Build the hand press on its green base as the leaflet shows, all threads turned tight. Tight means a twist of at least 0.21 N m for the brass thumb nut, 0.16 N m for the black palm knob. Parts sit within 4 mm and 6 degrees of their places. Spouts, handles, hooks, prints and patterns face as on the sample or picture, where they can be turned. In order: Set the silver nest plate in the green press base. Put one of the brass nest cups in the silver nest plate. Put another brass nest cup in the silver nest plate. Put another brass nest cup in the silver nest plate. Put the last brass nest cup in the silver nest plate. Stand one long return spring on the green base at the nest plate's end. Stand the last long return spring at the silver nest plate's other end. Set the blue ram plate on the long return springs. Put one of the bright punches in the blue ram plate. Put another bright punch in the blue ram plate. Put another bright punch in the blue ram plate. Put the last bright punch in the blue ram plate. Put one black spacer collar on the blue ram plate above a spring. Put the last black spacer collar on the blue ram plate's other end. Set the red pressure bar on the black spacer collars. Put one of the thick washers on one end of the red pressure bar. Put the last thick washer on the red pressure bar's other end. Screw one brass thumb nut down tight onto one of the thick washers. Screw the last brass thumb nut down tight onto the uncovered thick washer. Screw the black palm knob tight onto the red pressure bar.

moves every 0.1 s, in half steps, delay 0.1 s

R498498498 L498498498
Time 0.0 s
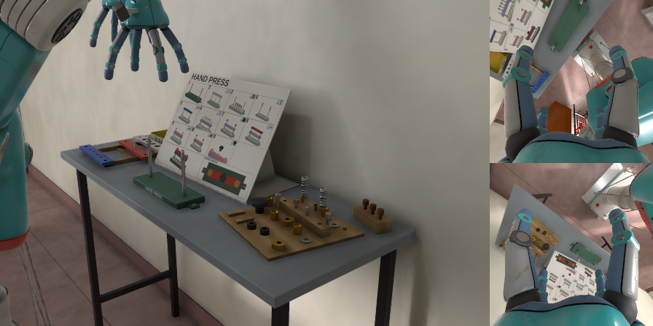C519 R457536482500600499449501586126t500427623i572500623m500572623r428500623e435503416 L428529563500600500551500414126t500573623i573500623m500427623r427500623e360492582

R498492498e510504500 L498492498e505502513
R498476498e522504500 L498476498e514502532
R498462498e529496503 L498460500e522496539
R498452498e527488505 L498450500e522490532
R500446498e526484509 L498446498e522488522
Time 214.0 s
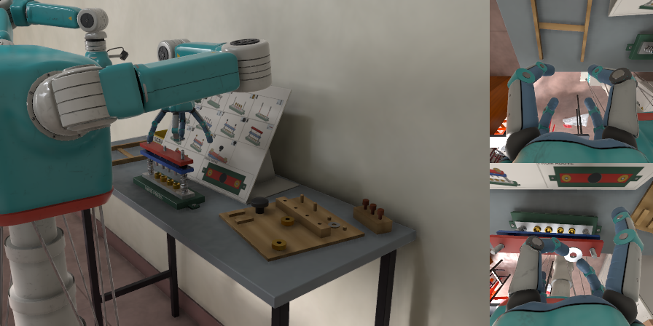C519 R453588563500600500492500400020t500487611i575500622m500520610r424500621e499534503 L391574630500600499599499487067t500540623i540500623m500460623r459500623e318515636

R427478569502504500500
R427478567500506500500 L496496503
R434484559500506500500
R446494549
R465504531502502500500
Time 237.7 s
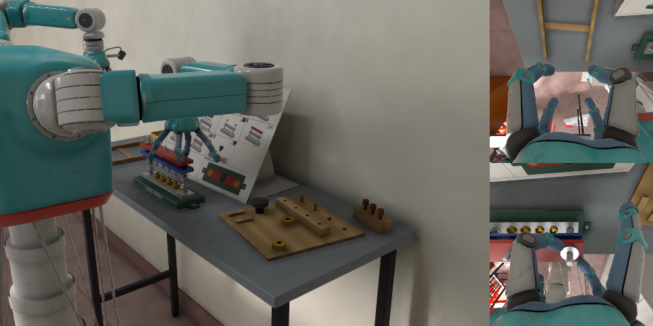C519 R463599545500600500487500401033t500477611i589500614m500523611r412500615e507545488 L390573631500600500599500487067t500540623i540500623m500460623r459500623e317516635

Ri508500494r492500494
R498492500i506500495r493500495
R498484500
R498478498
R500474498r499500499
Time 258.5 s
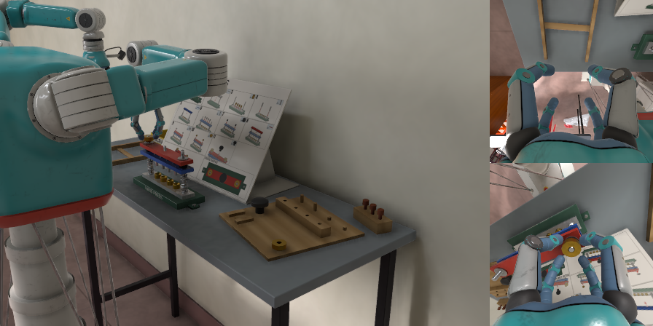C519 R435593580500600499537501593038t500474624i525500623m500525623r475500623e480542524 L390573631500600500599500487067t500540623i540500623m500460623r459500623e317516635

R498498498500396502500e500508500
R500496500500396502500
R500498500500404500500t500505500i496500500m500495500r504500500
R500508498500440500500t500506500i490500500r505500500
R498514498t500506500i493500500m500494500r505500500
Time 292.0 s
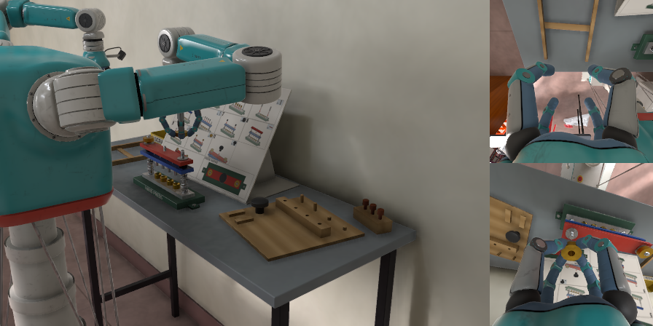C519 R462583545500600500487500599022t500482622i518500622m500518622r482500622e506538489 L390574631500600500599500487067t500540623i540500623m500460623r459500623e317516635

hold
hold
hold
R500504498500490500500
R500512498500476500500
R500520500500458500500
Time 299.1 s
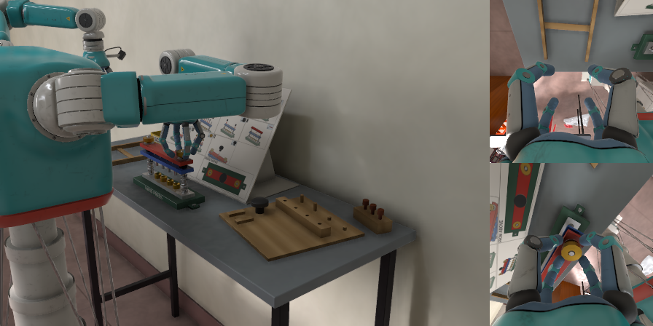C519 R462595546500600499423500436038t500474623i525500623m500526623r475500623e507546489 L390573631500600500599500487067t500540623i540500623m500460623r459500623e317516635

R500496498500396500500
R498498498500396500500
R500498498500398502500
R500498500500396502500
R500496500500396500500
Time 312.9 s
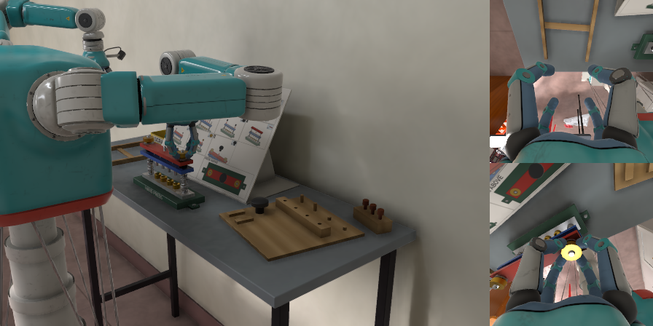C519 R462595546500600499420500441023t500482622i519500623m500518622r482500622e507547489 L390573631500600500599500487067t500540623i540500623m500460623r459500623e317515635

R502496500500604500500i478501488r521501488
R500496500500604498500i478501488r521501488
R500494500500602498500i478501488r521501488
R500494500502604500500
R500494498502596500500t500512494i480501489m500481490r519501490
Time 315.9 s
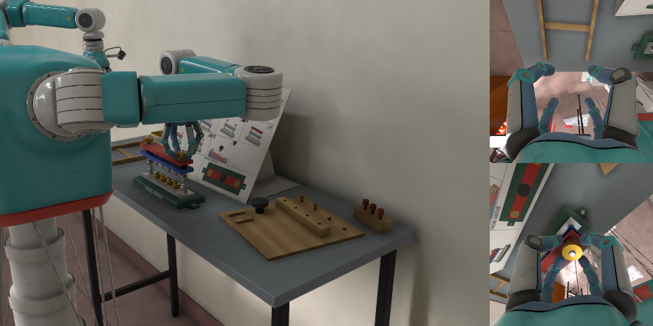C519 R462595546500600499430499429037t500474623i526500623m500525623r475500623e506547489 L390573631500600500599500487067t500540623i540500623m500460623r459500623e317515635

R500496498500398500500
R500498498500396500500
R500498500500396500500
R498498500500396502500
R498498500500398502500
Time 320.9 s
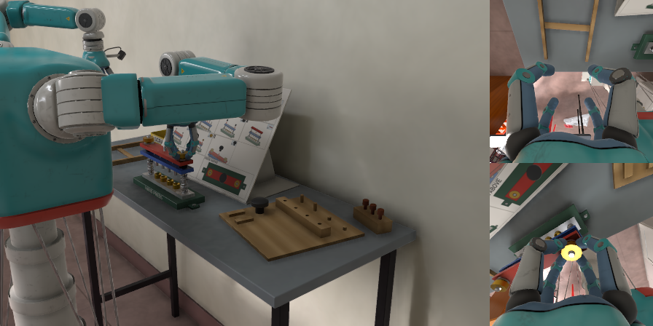C519 R462596546500600500423500436022t500482622i518500623m500518622r482500622e507547489 L390573631500600500599500487067t500540623i540500623m500460623r459500623e317516635

R500494500500602498500
R500494500500588498500
R500494500500574500500
R500494500500568500500
R500494500500566500500
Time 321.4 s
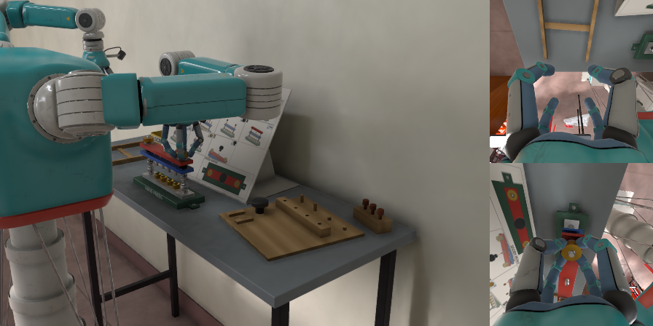C519 R462596546500600499402500520022t500482622i518500623m500518622r483500622e507547489 L390573631500600500599500487067t500540623i540500623m500460623r459500623e317516635

R500494498500566500500
R500494498502562500500
R500494500500538500500
R500494500500514500500
hold
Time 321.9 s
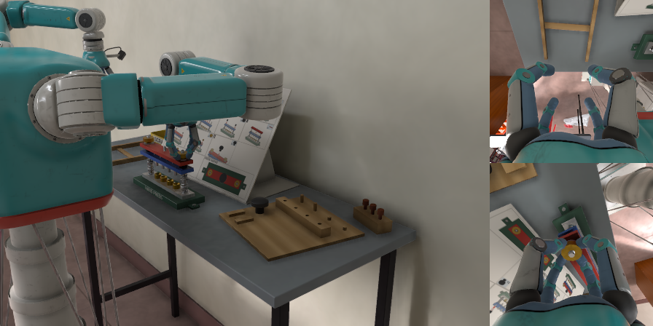C519 R462596546500600499418500557022t500482622i518500623m500518622r483500622e507547489 L390573631500600500599500487067t500540623i540500623m500460623r459500623e317516635

hold
Rt500510496i484500493m501485493r515500493
Rt500499500i499500500m500499500r501500500
Rt500499500i501500500m500501500r499500500
Rt500498500i502500500m500502500r497500500
Rt500497499i503500499m500503499r497500499
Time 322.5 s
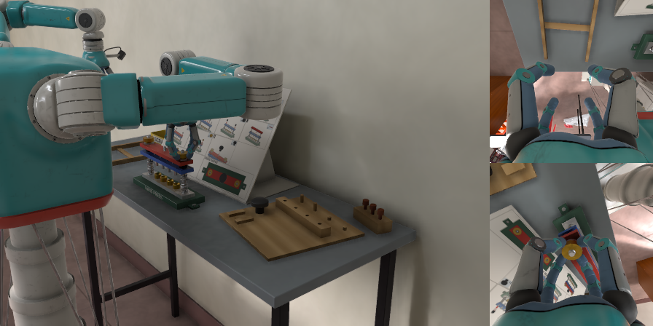C519 R462595546500600500418500557028t500480623i522500624m500521623r480500623e507546489 L390573631500600500599500487067t500540623i540500623m500460623r459500623e317516635

Rt500496499m500503499r496500499
Rt500498500i502500499r497500500
Rt500499500i503500499m500503500r497500500
R498492498t500499501i502500500r497500501
R498482498t500498501m500502501
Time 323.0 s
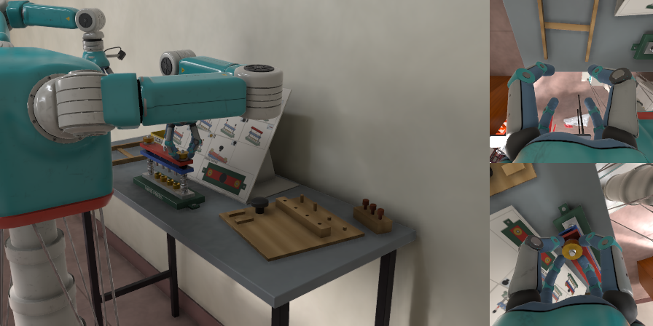C519 R462595546500600500418500558034t500477622i525500622m500524622r477500622e507546489 L390573631500600500599500487067t500540623i540500623m500460623r459500623e317516635

R501468496500496500500r498500501
R507454495500490500500
R522456490500472500500t500492500i508500500m500508500r492500500
R541472480500446500500r492500500
R554494474500430500500
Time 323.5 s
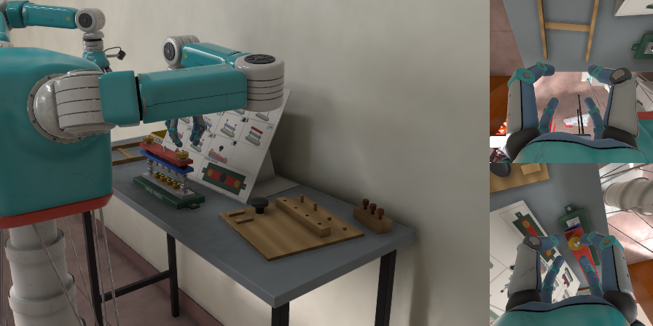C519 R468586543500600500407500537047t500470623i530500623m500530623r471500623e508541484 L390573631500600500599500487067t500540623i540500623m500460623r459500623e317516635

R560512472500424500500
R560524474500422500500
R560528472500422500500
R560530472500422498500
R560530472502422498500
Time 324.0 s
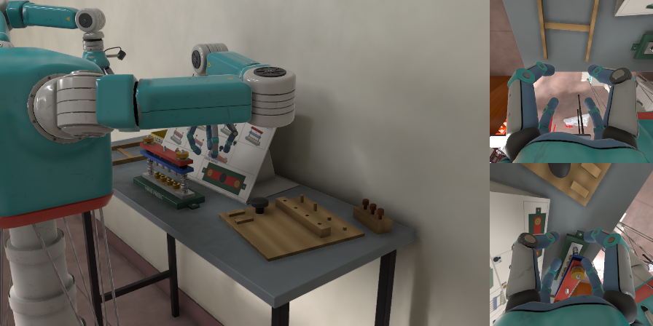C519 R486594535500600499409500459052t500467623i533500623m500533623r467500623e512546469 L390573631500600500599500487067t500540623i540500623m500460623r459500623e317516635

R560528472502422500500
R560528472500422500500
R558530475500422500500
R558532475500422500500
R554532476500430498500
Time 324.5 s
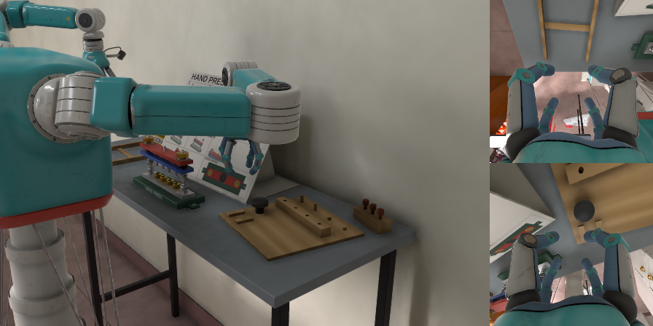C519 R501602528500600500454499411052t500467623i533500623m500533623r467500623e512550457 L390573631500600500599500487067t500540623i540500623m500460623r459500623e317516635

R545532479500440498500
R532526486502456500500
R517520491502476500500
R507512495500490500500
R502504498
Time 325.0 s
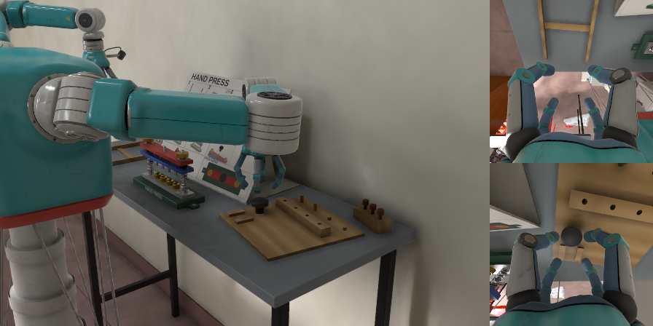C519 R509609525500600500487500401052t500467623i533500623m500533623r467500623e511552452 L390573631500600500599500487067t500540623i540500623m500460623r459500623e317516635

hold
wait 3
R498506500
R498514500
R498524500
R498532500
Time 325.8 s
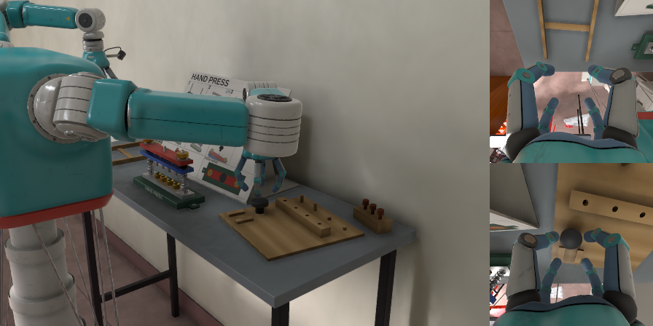C519 R509613525500600500486500401052t500467623i533500623m500533623r467500623e511554453 L390573631500600500599500487067t500540623i540500623m500460623r459500623e317516635

R498530500
R498522500
R498516500
R500512498
R500506498
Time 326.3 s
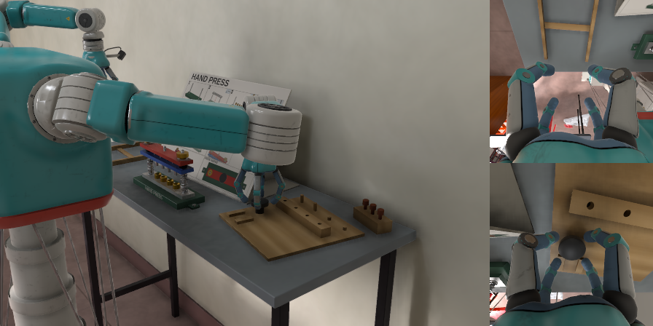C519 R509619525500600500486500401052t500467623i533500623m500533623r467500623e511558453 L390573631500600500599500487067t500540623i540500623m500460623r459500623e317516635

hold
hold
Rt500504500i496500500m500496500r504500500
Rt500511500i489500500m500489500r511500500
Rt500507500i493500500m500494500r506500500
Rt500506498i491500497m500490497r510500497
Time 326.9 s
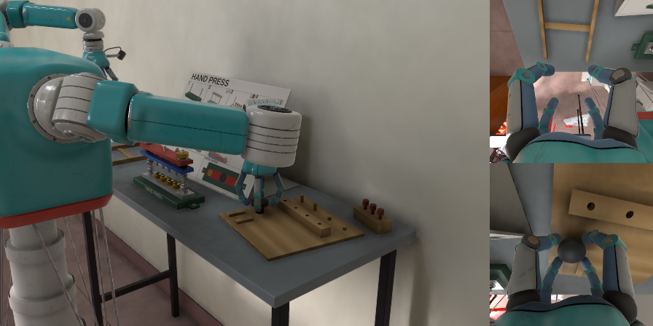C519 R509620525500600500486500401039t500474623i527500623m500527623r474500623e511558453 L390573631500600500599500487067t500540623i540500623m500460623r459500623e317516635

Rt500513494i481500491m500480491r520500491
Rt500521489i471500484m500470484r529500484
Ri471500485m500470484r529500484
Rm500471484
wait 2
R500486500
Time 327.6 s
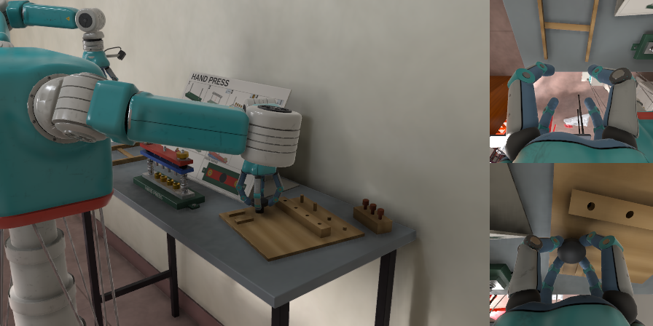C519 R509620525500600500486500401035t500476622i525500622m500524622r476500622e511558453 L390573631500600500599500487067t500540623i540500623m500460623r459500623e317516635

R498472500500498498500
R494456501500492498500
R489442504500484500500
R474432515500460500500
R459434522500438500500
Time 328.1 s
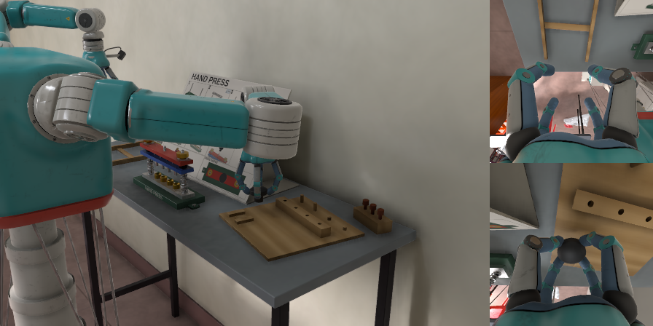C519 R507609526500600500497500400035t500476622i525500622m500524622r476500622e512552455 L390573631500600500599500487067t500540623i540500623m500460623r459500623e317516635

R452446527500426500500
R451456530500420500500e500478543
R449464530500418500500e500480541
R449468530500416500500
R449470530498416500500
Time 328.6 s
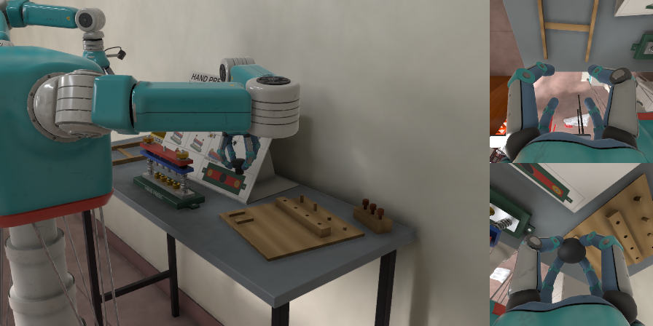C519 R493596535500600500571500430035t500476622i525500622m500524622r476500622e512547465 L390574631500600500599500487067t500540623i540500623m500460623r459500623e317516635

R449470530500418500500
R449470530500418500500
R449470530500418500500
R449468530500418500500
R449468530500418500500
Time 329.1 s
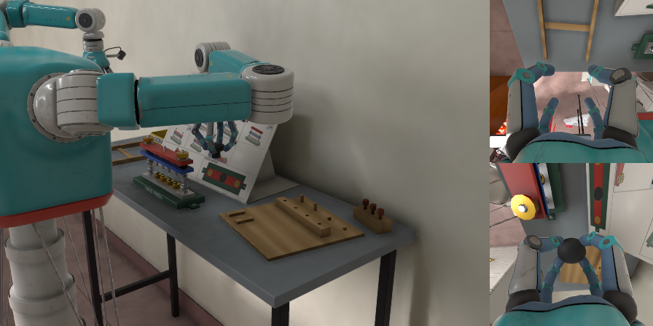C519 R480589543500600500600500493035t500476622i525500622m500524622r476500622e510544479 L390573631500600500599500487067t500540623i540500623m500460623r459500623e317516635

R447470530500418500500
R449470530500418500500
R449470530500416500500e479476549
R449470530500416500500e478460545 Le502498500
R448470528500418500500e476464543
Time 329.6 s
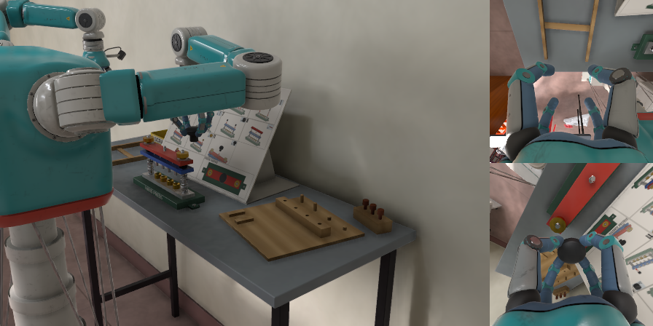C519 R466581552501600500575500567035t500476622i525500622m500524622r476500622e504537493 L390573631500600500599500487067t500540623i540500623m500460623r459500623e317515635

R448472528500418500500
R449472530500416500500
R451482530500418500500e470484544
R454500527500428500500e472480536
R461518522500440500500e479498528
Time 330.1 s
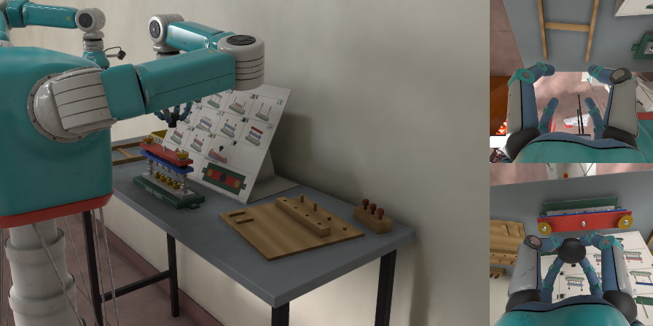C519 R453575561500600500506500600035t500476622i525500622m500524622r476500622e496532506 L390573631500600500599500487067t500540623i540500623m500460623r459500623e317515635

R478526512500462500500e489516518
R491522504500484500500e497514507 Le502498500
R496514499
hold
R500496500
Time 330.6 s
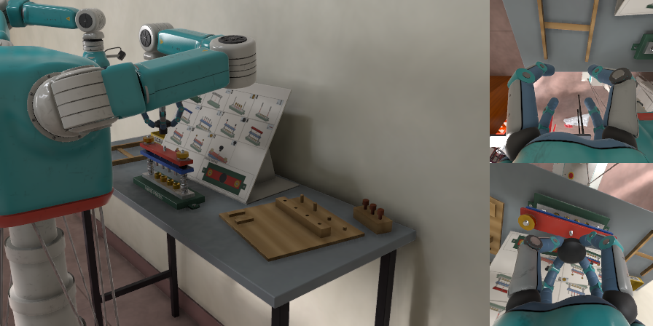C519 R448581563500600500482500598035t500476622i525500622m500524622r476500622e495534508 L390574631500600500599500487067t500540623i540500623m500460623r459500623e317515635

hold
hold
hold
R500502498500490500500
R500508498500478500500
R500518500500464500500i472499485r528499484
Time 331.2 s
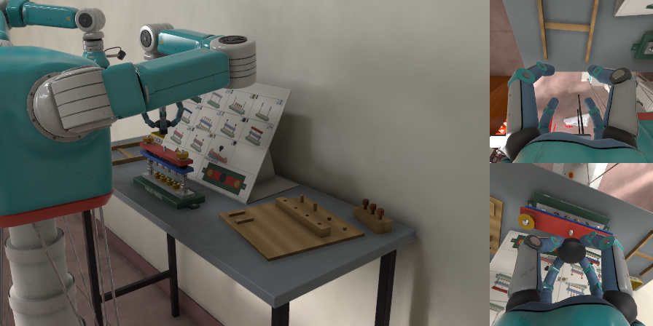C519 R449582563500600500475500597035t500476622i525500622m500524622r476500622e495535508 L390573631500600500599500487067t500540623i540500623m500460623r459500623e317515635

R500524500500452500500i472499485r528499484
R502522498500458500500i472499485r528499484
R500516498500472500500i472499485r528499484
R500512498500486500500i472499485r528499484
R500510500i472499485r528499484
